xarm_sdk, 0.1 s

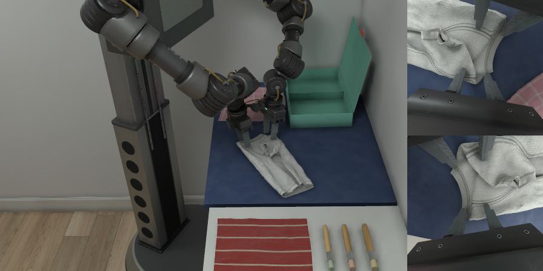R 259 107 26, 10 8 -99, 82 -57 3, 40. L 325 185 29, -5 -12 -99, -82 57 -3, 42. Base. Camera 989 -1163 1093, -48 67 -57, 85 53 -9
right.set_servo_cartesian([259.3, 106.8, 26.1, 178.2, -7.1, 55.1])
right.set_gripper_position(311)
left.set_servo_cartesian([325.3, 184.7, 28.5, -178.5, -7.1, -124.7])
left.set_gripper_position(326)
base.move(0.0, 0.0, 0.0)

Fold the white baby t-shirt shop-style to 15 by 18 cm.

right.set_servo_cartesian([259.3, 107.0, 23.4, 178.2, -7.1, 55.1])
left.set_servo_cartesian([325.3, 184.4, 25.9, -178.5, -7.1, -124.7])
